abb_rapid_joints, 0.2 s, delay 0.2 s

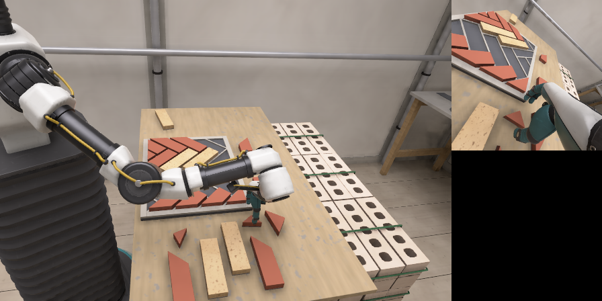R joints 34 48 61 76 -93 -73, 466 -514 960, 0 1 -100, 55 84 1, 64, tips 15 7 125, 23 86 126, 7 86 125, -10 40 66, -21 39 59. Torso joints 424. Base. Camera -27 -950 1616, 53 63 -57, 80 -59 8
MoveAbsJ [34.2,48.1,60.7,75.7,-93.4,-73.5], vmax, fine, tool0;
g_MoveTo 63.7;
Set_thumb [15.1,7.3,124.6];
Set_index [23.4,85.9,125.8];
Set_middle [6.6,86.2,125.5];
Set_ring [-9.9,40.1,65.8];
Set_little [-21.3,38.9,59.5];
Set_torso [424.4];
Set_base [0.0,0.0,0.0];

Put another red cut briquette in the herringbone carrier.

MoveAbsJ [35.3,47.5,59.2,74.3,-93.1,-74.3], vmax, fine, tool0;
g_MoveTo 63.8;
Set_thumb [15.2,7.5,124.6];
Set_index [23.5,86.6,125.7];
Set_middle [6.6,86.1,125.5];
Set_ring [-10.0,40.5,65.4];
Set_little [-21.1,38.9,59.6];
Set_base [0.2,0.1,0.0];
